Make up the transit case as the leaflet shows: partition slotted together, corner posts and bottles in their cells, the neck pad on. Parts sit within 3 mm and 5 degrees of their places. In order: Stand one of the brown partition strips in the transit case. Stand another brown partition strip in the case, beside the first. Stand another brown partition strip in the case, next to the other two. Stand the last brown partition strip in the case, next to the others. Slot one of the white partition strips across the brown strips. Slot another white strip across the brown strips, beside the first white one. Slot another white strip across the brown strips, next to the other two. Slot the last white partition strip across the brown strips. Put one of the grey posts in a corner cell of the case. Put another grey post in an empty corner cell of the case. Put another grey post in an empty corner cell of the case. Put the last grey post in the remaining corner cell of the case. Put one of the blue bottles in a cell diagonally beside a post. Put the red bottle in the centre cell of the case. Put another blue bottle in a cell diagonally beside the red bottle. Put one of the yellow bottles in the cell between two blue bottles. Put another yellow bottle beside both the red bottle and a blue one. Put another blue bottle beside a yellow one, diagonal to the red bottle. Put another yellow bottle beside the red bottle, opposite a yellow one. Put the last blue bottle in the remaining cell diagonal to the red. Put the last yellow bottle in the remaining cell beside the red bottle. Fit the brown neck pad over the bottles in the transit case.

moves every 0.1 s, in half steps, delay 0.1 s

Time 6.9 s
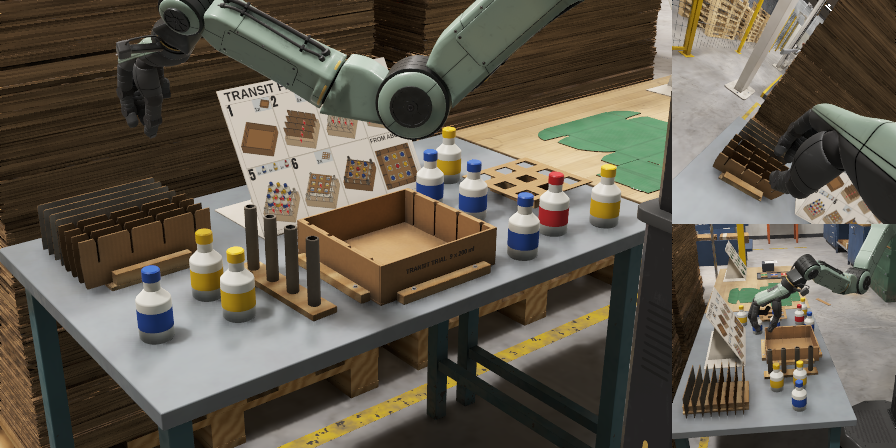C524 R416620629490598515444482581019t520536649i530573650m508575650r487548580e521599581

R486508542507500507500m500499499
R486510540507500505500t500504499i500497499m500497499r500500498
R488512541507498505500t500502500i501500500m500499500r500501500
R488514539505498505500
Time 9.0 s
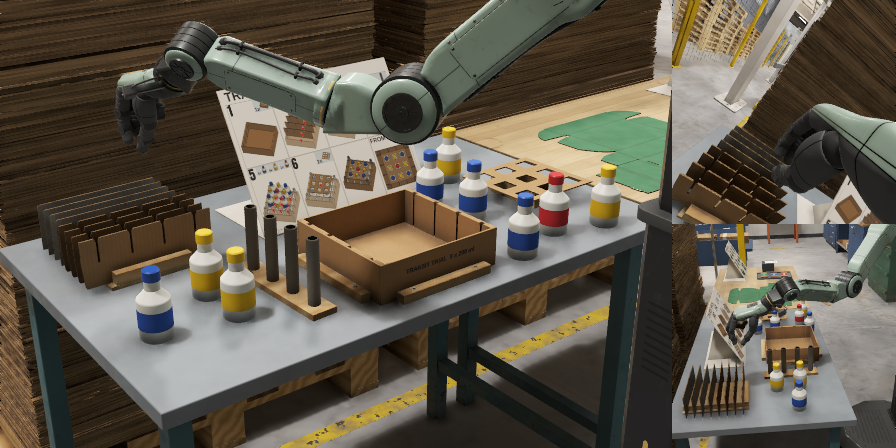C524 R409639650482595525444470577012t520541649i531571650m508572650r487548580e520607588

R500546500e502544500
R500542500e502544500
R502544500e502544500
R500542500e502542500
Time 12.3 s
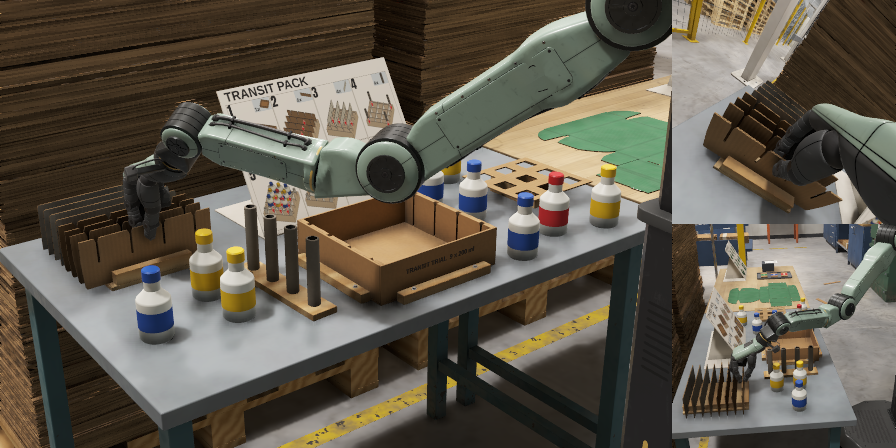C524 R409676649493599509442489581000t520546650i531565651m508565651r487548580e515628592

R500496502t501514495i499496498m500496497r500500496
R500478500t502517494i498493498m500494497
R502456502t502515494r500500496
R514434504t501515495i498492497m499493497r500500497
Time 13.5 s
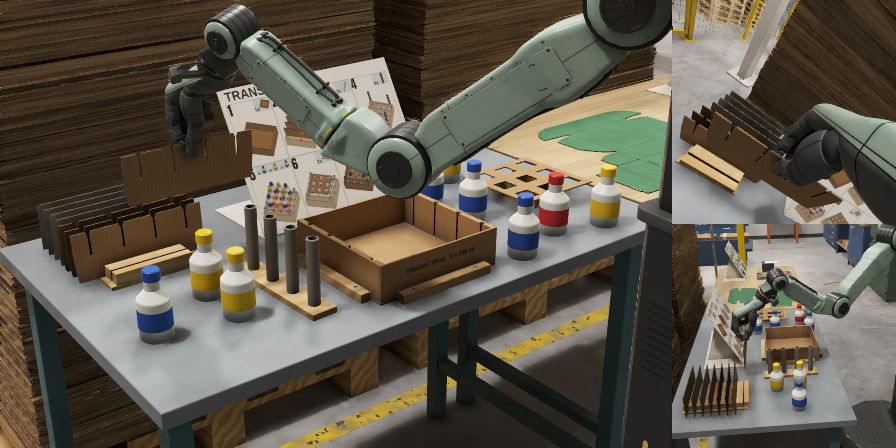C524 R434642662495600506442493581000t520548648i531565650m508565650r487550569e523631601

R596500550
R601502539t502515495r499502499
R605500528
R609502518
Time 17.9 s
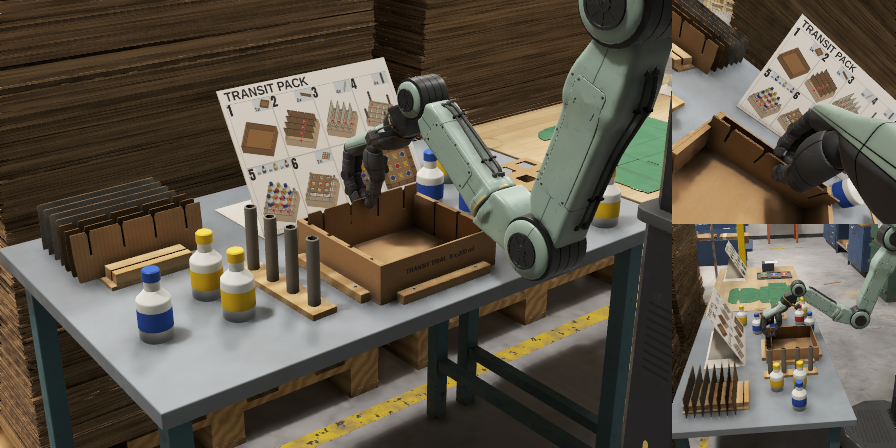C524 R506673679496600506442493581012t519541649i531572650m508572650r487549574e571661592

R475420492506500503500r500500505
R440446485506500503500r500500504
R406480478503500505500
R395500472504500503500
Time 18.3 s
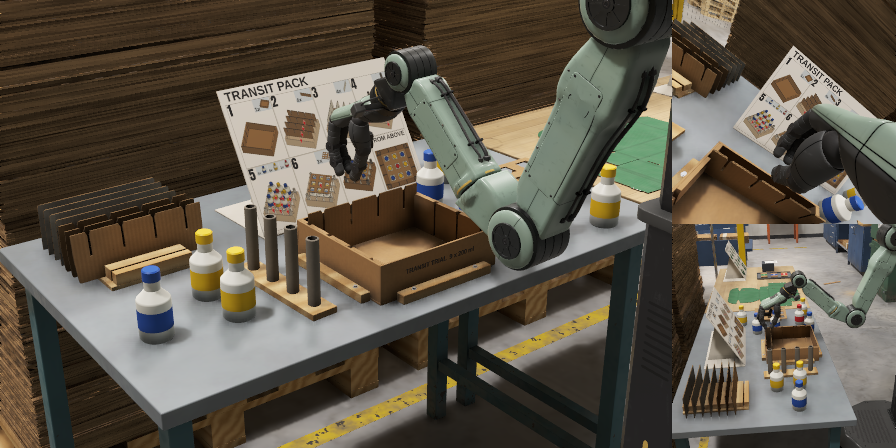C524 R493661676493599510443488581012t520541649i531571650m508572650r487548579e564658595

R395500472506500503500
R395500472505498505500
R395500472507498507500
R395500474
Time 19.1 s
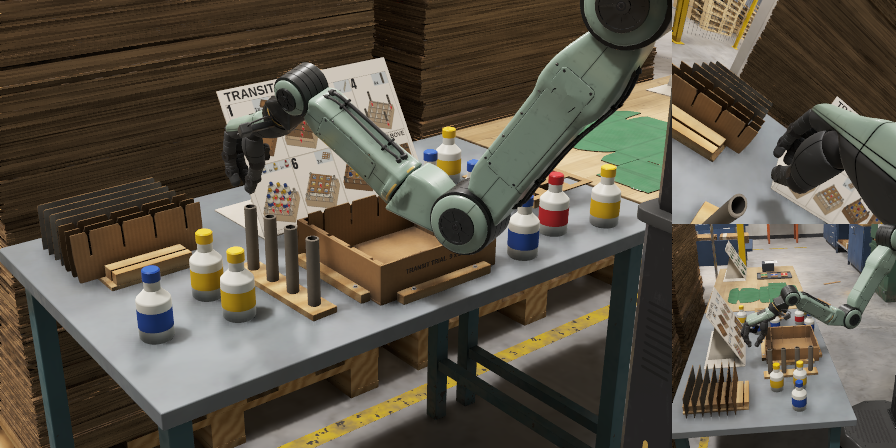C524 R446661665488598518443478579012t520541649i531571650m508572650r487548580e541649593

R395510472505498507500
R395512472505498507500
R397516475507500507500
R403518476507500505500
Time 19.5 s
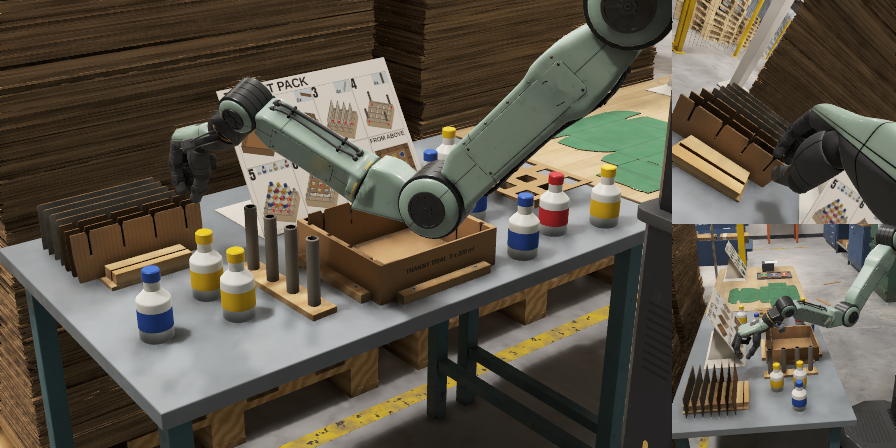C524 R422664659485596522443473578012t520540649i531571650m508572650r487548580e528641592

R408518476505498505500
R428516481503498505500
R451514487503500505500
R475508492
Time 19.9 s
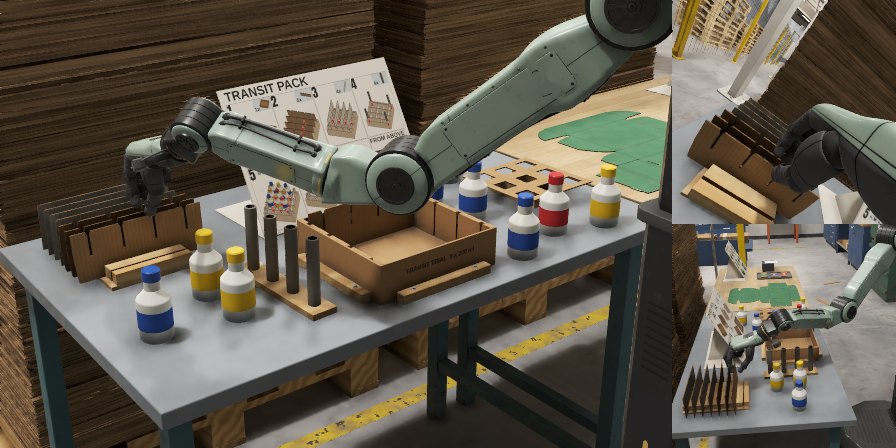C524 R406668655483595525444470577012t520541649i531571650m508572650r487548580e517631591

hold
hold
hold
R500500502
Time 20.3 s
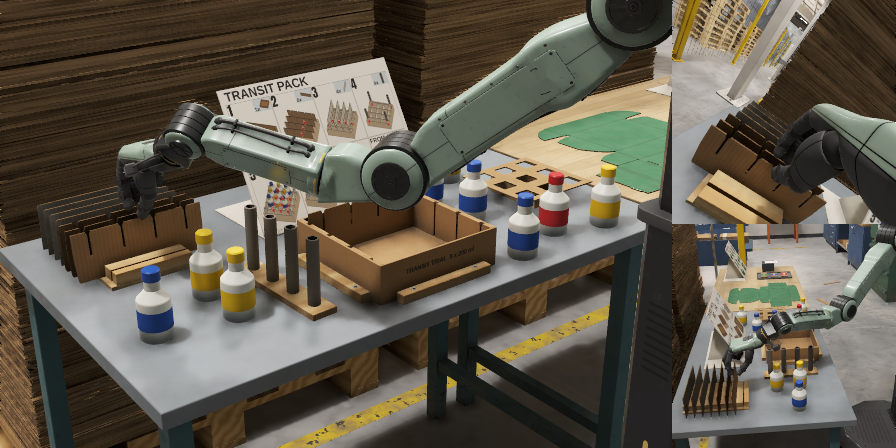C524 R405668655482595525444469577012t520540649i531571650m508572650r487548580e517631591

hold
R499504504
R497516508
R495524509
R495526505
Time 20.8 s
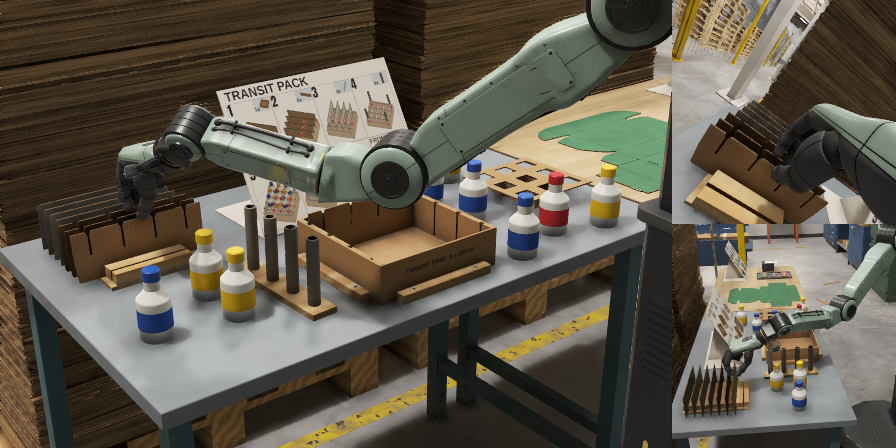C524 R404670656482595525444469577012t520541649i531571650m508572650r487548580e516629591

R498526502
R500524500
R502518500
hold
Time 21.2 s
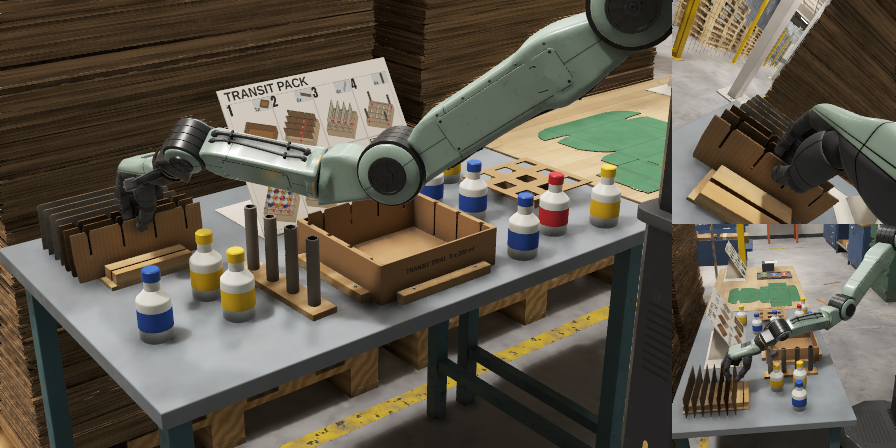C524 R404675656482595525444469577012t520540649i531571650m508572650r487548580e516629592

hold
hold
R498502502493502495500t500502500m500500501
R497500504485502490500t500505500i500496500m500496500
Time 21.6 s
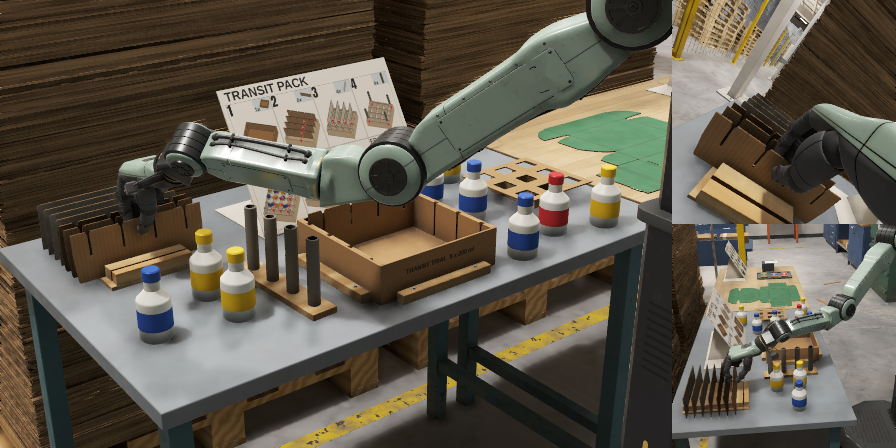C524 R404676656482595525444469577012t520541649i531571650m508571649r487548580e516629592

R497502506482500487500t500506500
R495504505480500485500t500505500i500496500m500495500
R495502505482500487500t500505500i500496500m500496501
R497504504484500487500t500500499i500496500m500502500
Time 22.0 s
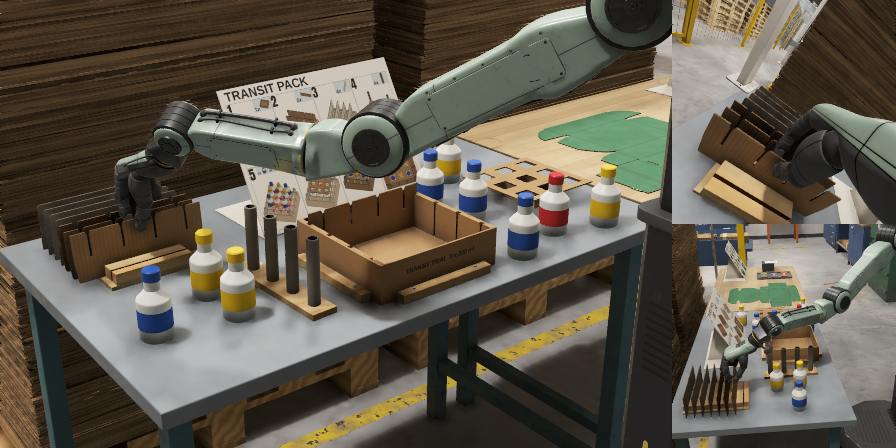C524 R403676657492599511442487580001t520545649i531567650m508565650r487548580e509617597

R497504504489500492500t500500499i500495500m500503500
R500502502494500497500t500507498i499499499m500498499
R500484500t501513497i499498499m500497500r500500497
R502460502t502519494i498496497m500493498r500500496
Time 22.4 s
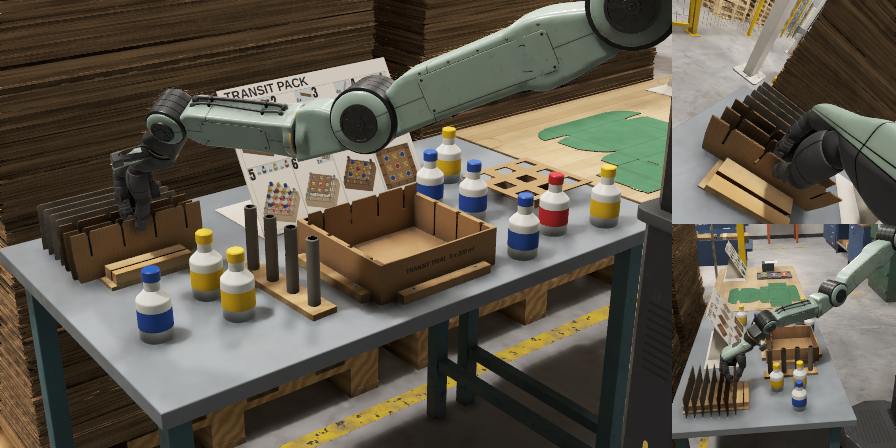C524 R404675657496600505442493581000t520547649i531565650m508565649r487548579e506612599

R510438503i499494497
R520428501i499493497m499492496r500500497
R530420502t501514495r500500497
R538412504r500500497
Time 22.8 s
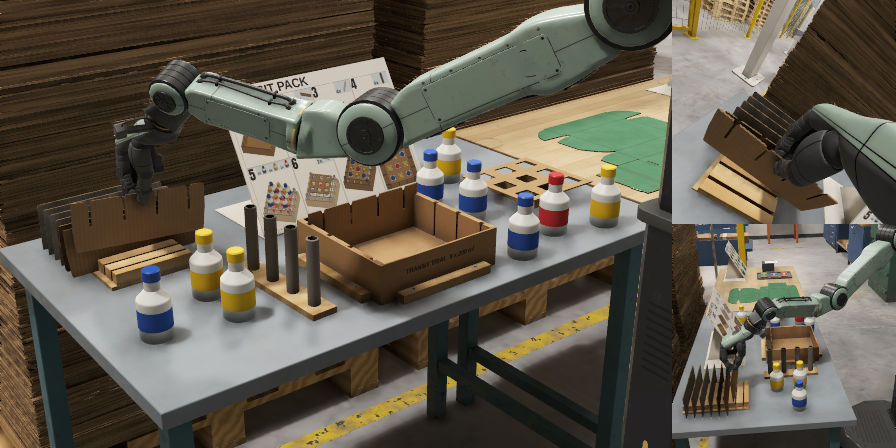C524 R408659657496600506442493581000t520548649i531566649m508565650r487549574e510617599

R549412507r500501497
R562418515r500501497
R576430521
R589452529498502498500r500501497
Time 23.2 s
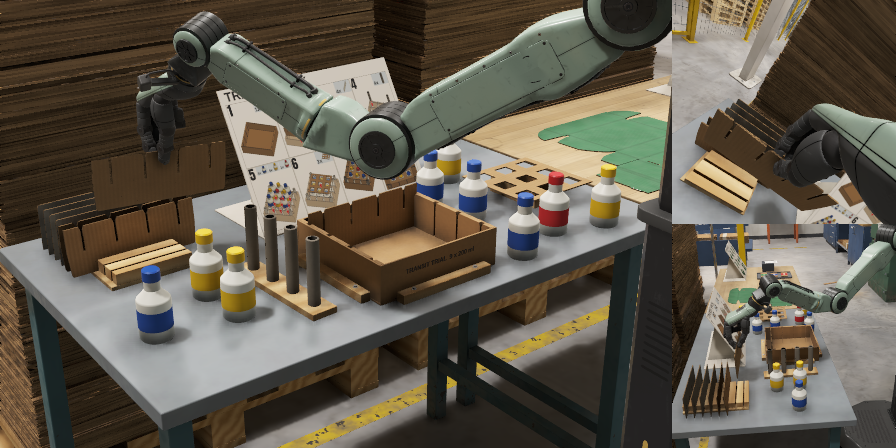C524 R421641660495600506442492581000t520548649i531565649m508565649r487549571e515624601

R598474535
R602490535
R605498532r500501498
R608500522
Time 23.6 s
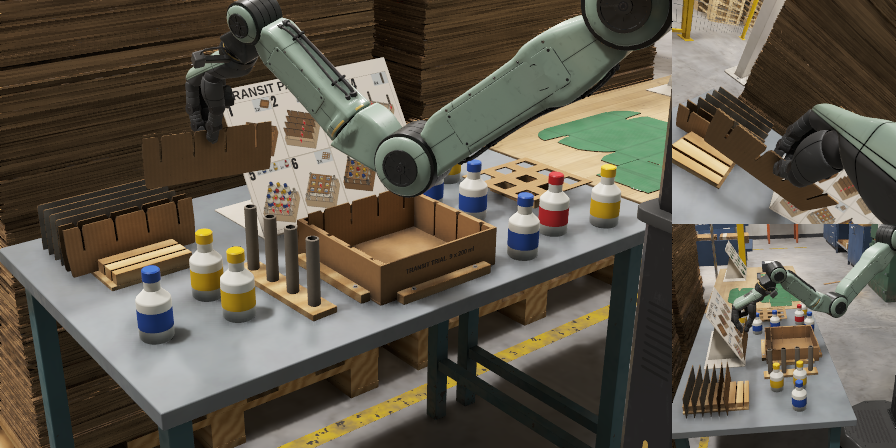C524 R443638667495600506442493581000t520548649i531565649m508565649r487551568e526633604

R609500512
R609500502
R608502494
R609506488
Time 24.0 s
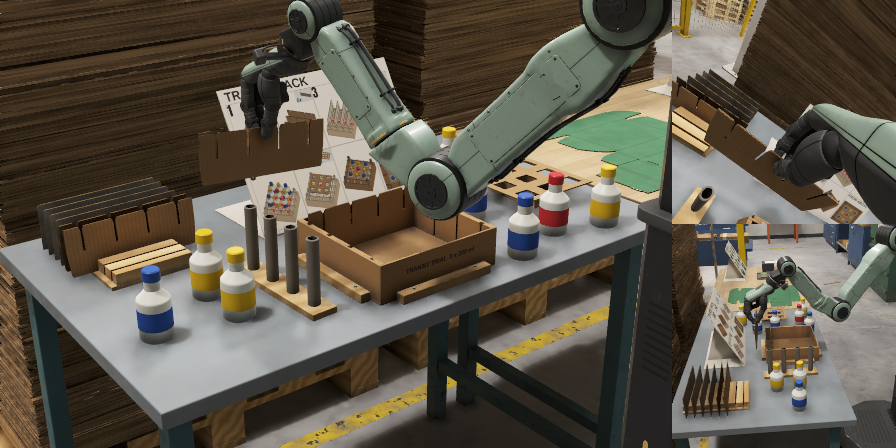C524 R467638667495600506442493581000t520548649i531565649m508565649r487551567e539644604

R607512487
R607520489
R604530493
R601542499
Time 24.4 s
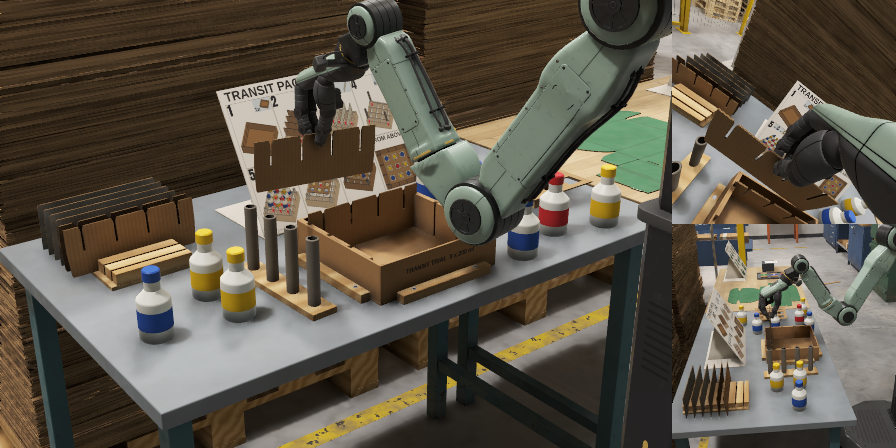C524 R491642665495600506442493581000t520548649i531565649m508565649r487551567e554653600

R596550504
R590554507498502498500
R576550507
R556538504
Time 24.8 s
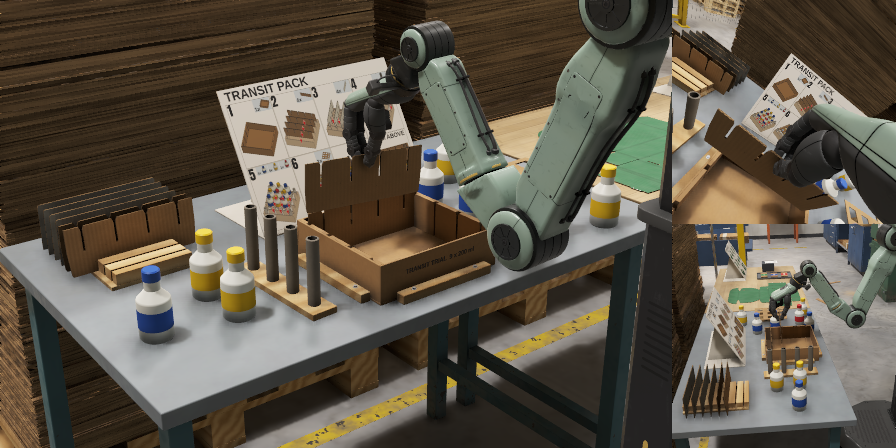C524 R510653666496600505443494582000t520548649i531565649m508565649r487551567e569660593

R534524503
R514510500
hold
hold
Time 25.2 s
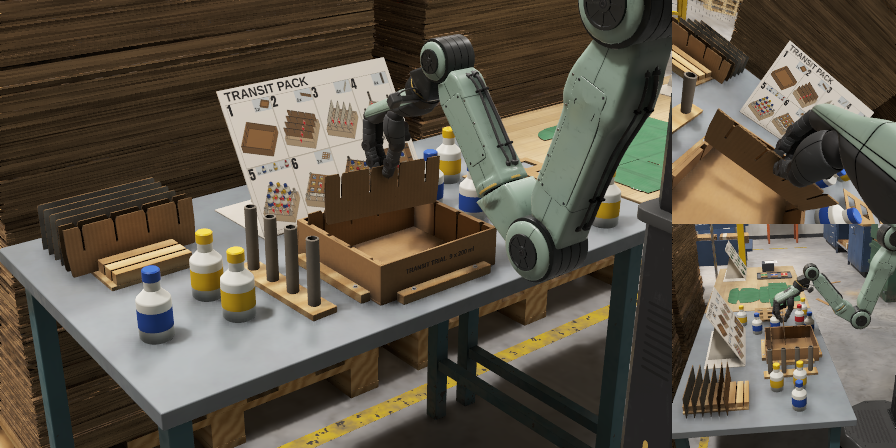C524 R515657666496600505443494582000t520548649i531565649m508565649r487551567e573661590

R500502500502498498500
R500504500505498497500
R500504500507498497500
R500504498507496497500
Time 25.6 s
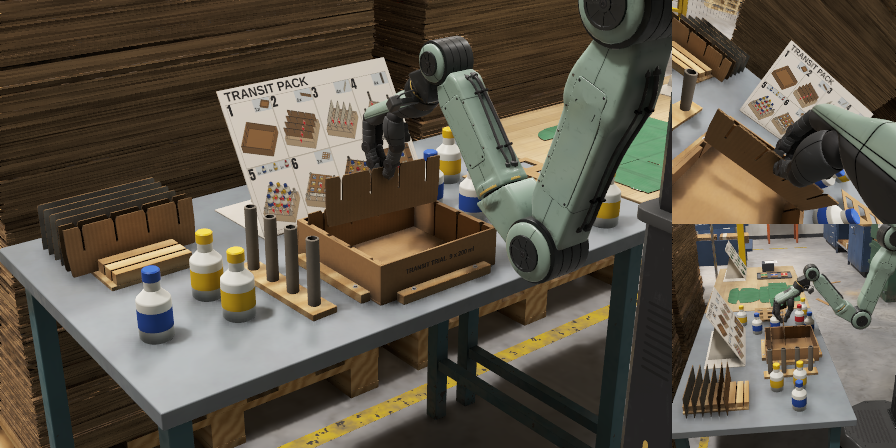C524 R515657666498600508442492581000t520548649i531565649m508565649r487551567e573662589

R500508498504496499500
R500516500504498499500
R500522500
R500526500
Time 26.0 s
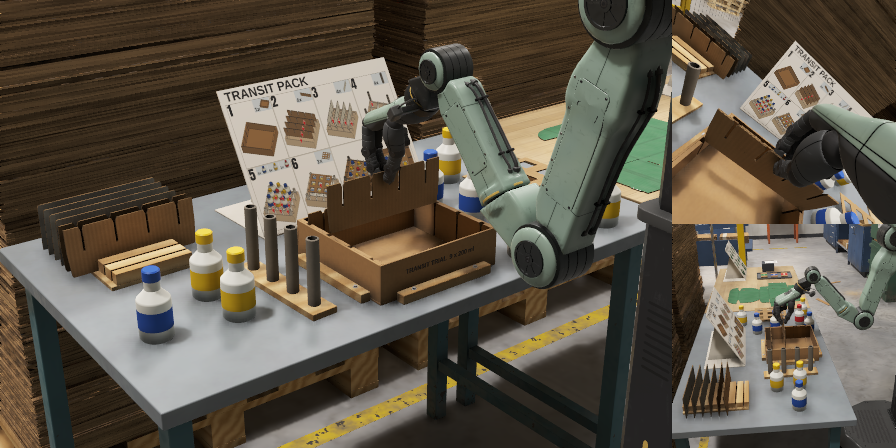C524 R515660666499599511440491580000t520548649i531565649m508565649r487551567e574663587

R500534500
R500542498
R500552500
R500556500
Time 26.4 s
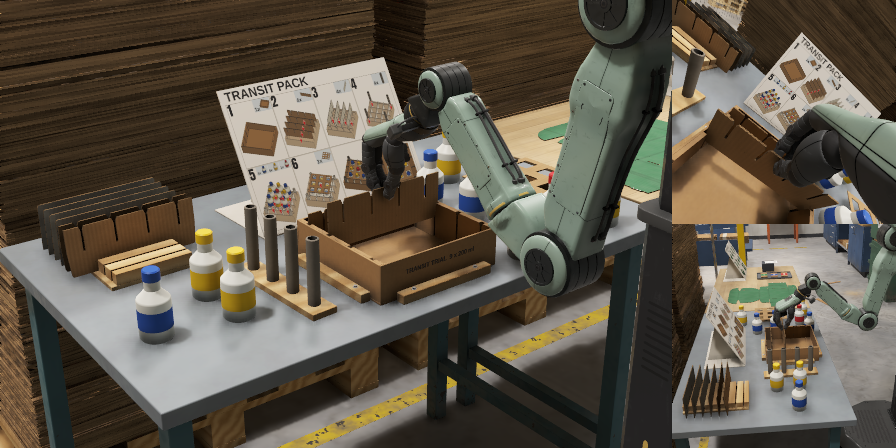C524 R515668666499599511440491580000t520548649i531565649m508565649r487551567e577664582

R500546500
R500530498
R500514498
R500504500
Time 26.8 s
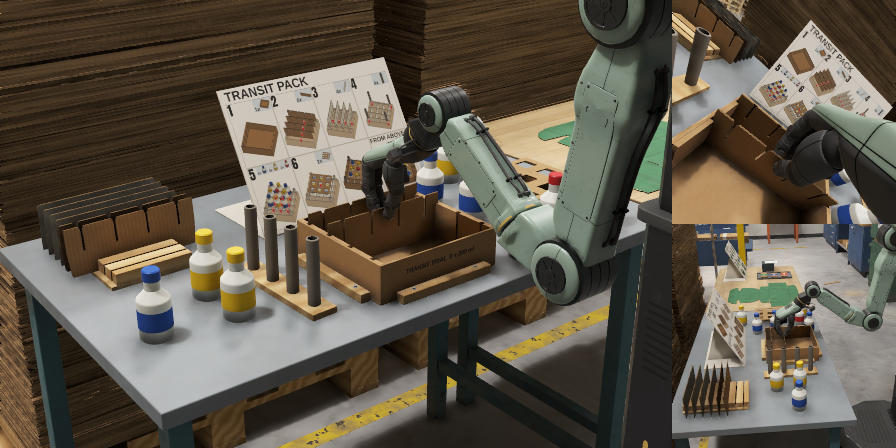C524 R515677666499599511440491580000t520548649i531565649m508565649r487551567e581665577

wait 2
R500500500t500507498i499496499m500496498
Rt500501500i500500501m500499500
Rt500499500i500501500m500501500
R500500500
Rt500500499i500501499m500501499
Rt500499500i500502500m500501500
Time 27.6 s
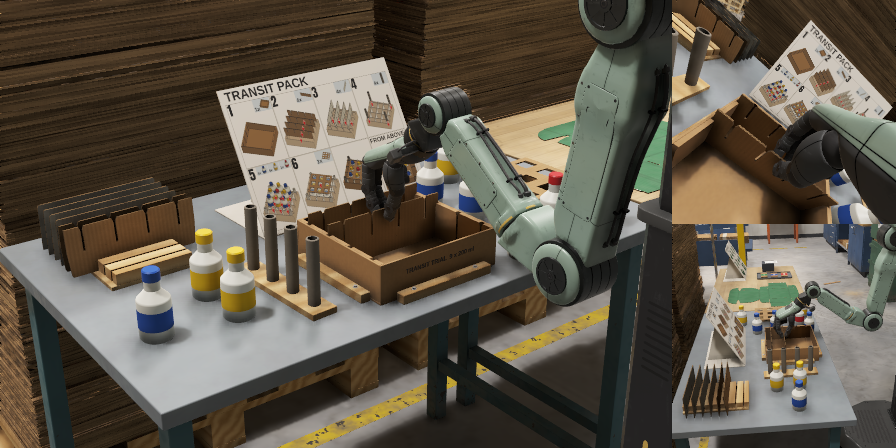C524 R515677666499599511440491580001t520546649i531567650m508566649r487551567e581665577

Rt500495500i500505500m500505500r500500501
R500496500t500494500i500505500m500505500r500498506
R500478500t500496500i500503500m500504500
R498454500r500499506
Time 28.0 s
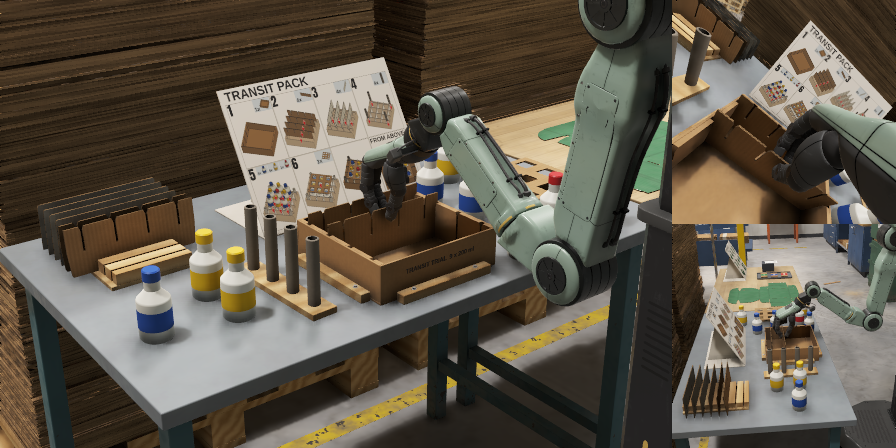C524 R515675666499599511440491580012t520541649i531572650m508571649r487549572e580665578

R490432501502500502500r500499507
R473424502503500505500r500499506
R439450501503500505500
R409482503503500505500r500500502
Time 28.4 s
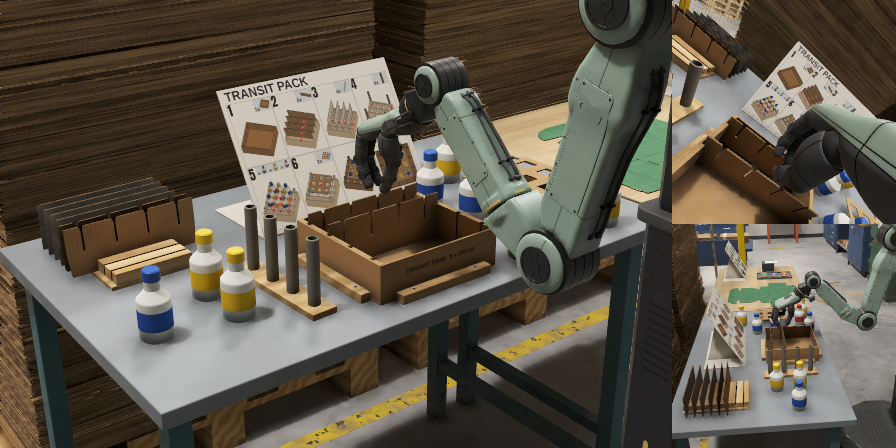C524 R508661666496599513440487579012t520541649i531572650m508572649r487548579e573663585

R394498505503500505500
R393500502503500505500
R394500503503500507500
R396500503505500507500
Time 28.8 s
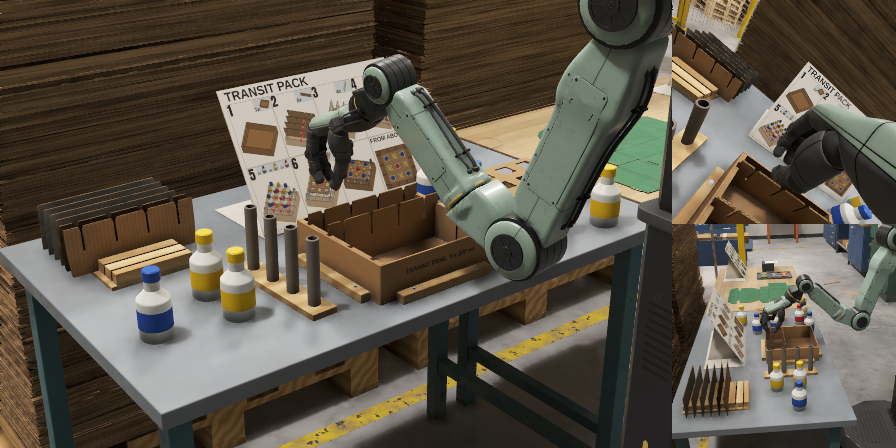C524 R484661667493599515441484579012t520541649i531572650m508572649r487548580e562659590

R394500503505500507500
R394502503505500507500
R394502503505500507500
R394504503505500507500
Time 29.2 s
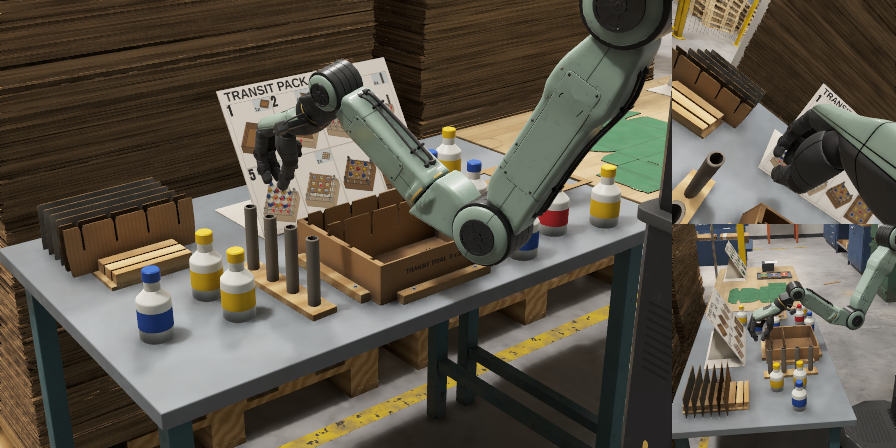C524 R461661668490598518442479579012t520541649i531572650m508572649r487548580e549653593

R394506503505500507500
R394510503505500507500
R396514505505500507500
R396516505507498507500
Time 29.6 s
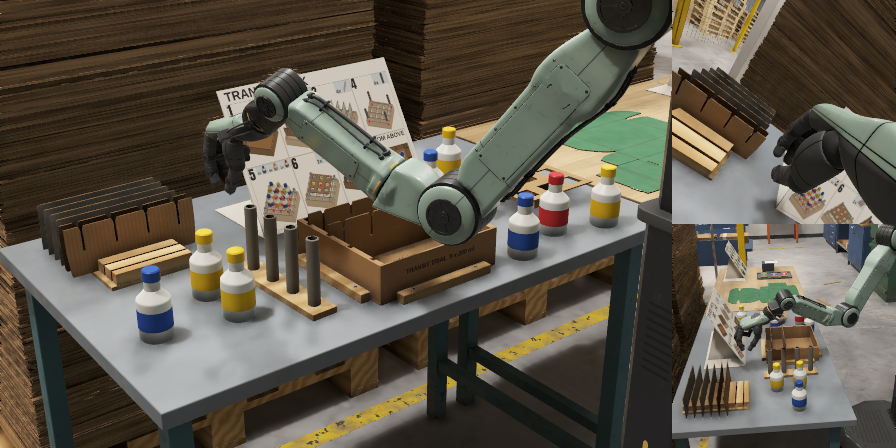C524 R437663669487597521443475578012t520541649i531572650m508572649r487548580e535645596

R400518504507498507500
R409520501505500507500
R429518502503500507500
R451512503503500507500
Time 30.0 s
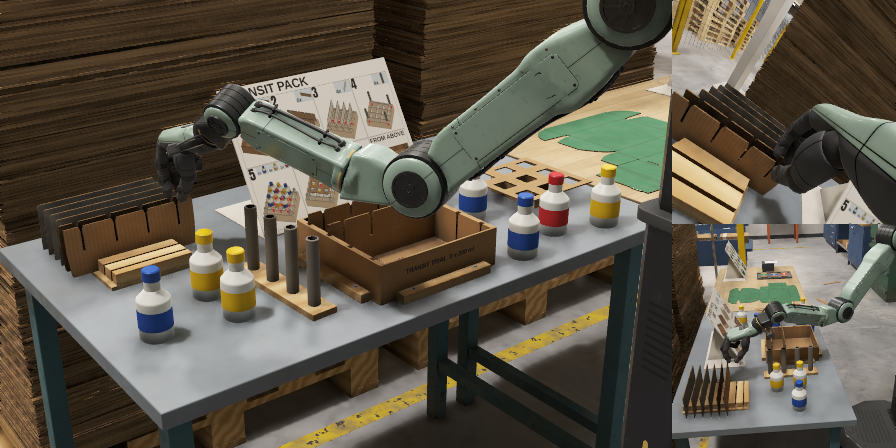C524 R417667670484596524443471577012t520541649i531572650m508572649r487548580e523634597

R475506502
hold
R502502500
hold
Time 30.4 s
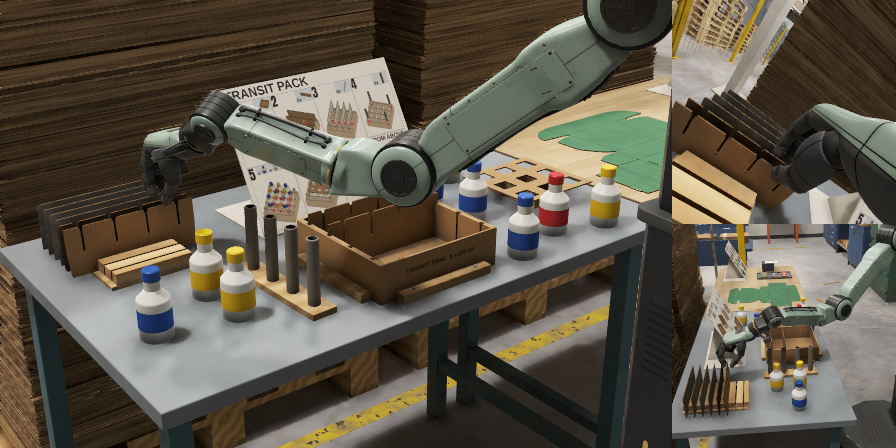C524 R414668670482595525444469577012t520541649i531572650m508572649r487548580e522632598

hold
hold
R495512505
R493522509
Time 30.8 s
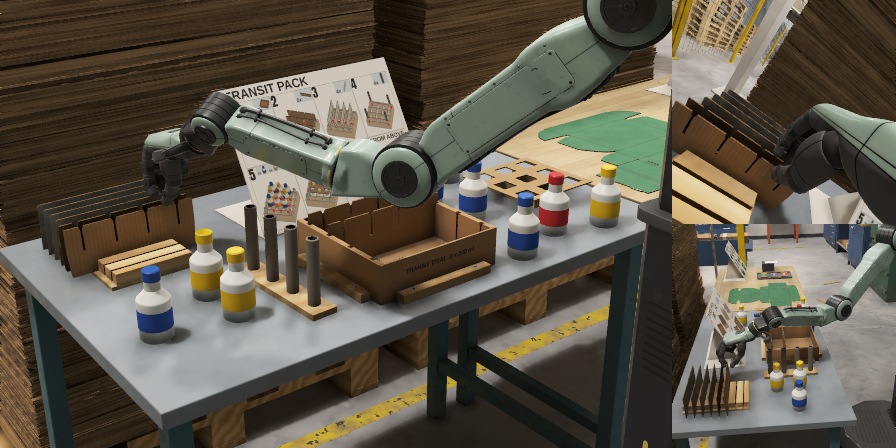C524 R413669670482595525444469577012t520541649i531572650m508572649r487548580e521632598

R493526507
R497526504
R500524500
R500520500
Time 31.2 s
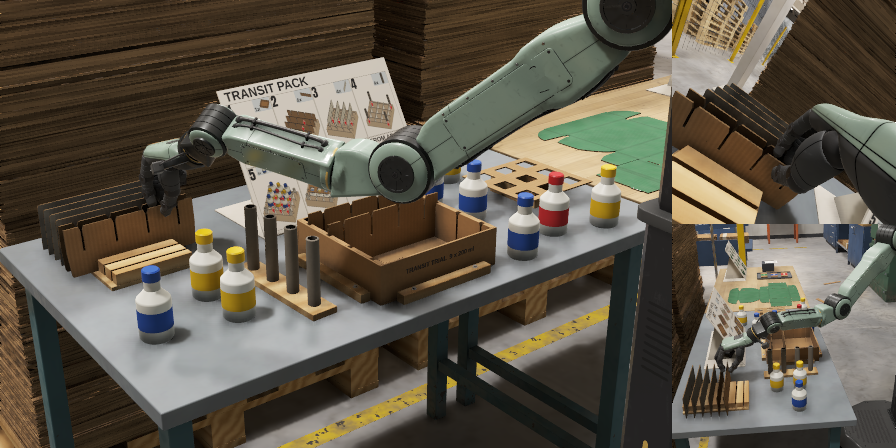C524 R412674671482595525444469577012t520541649i531572650m508572649r487548580e521631598

R500512500
hold
hold
hold
